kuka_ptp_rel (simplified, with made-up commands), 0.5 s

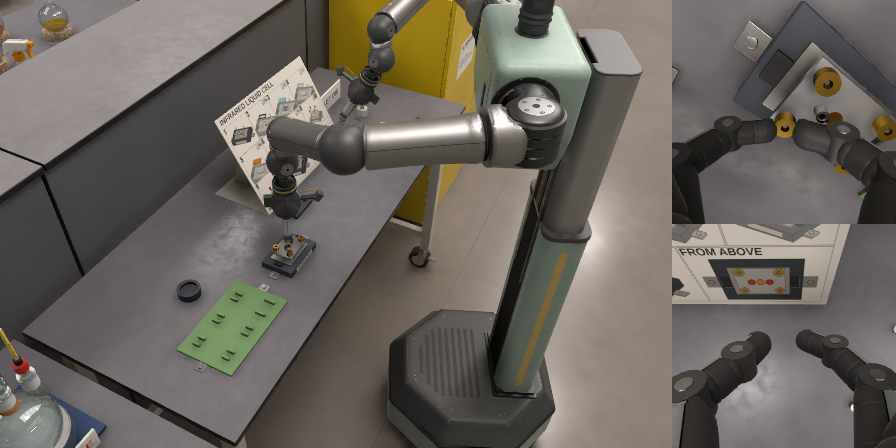R joints 101 75 -121 132 -65 -37 -108, 452 -374 142, 42 -16 -89, -36 -93 0, 17, tips 0 -18 145, 23 103 129, 0 16 146, -23 102 130. L joints 87 10 -114 72 -66 4 73, 575 60 51, -1 0 -100, -18 98 0, 9, tips 0 15 128, 23 -91 138, 0 -12 130, -23 -92 138. Torso joints 793. Base. Camera 368 1210 1146, 5 -74 -67, -100 -7 0

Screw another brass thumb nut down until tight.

R: PTP_REL {A1 0.33, A2 0.05, A3 0.16, A4 0.13, A5 -0.46, A6 0.31, A7 0.23}
R: GRIP(17.0)
L: PTP_REL {A1 6.72, A2 -2.93, A3 -12.12, A4 3.35, A5 9.93, A6 7.35, A7 -52.76}
L: GRIP(0.0)
L: SET_index({index_x 0.0, index_y 3.0, index_z 1.7})
SET_torso({t1 -2.4})
